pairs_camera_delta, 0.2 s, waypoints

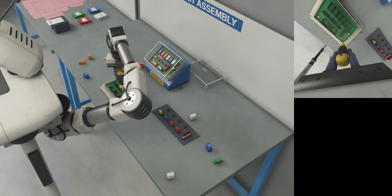R -120 -97 1362, 2 74 67, 100 -1 -2, 31. Base. Camera 1044, -1 -73 -68

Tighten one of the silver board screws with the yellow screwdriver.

position x=-1 y=+2 z=+2 rotation rx=+0.4 ry=+22.4 rz=+20.7 grip=-10 | base forward=+0 left=+0 turn_left=+0.0
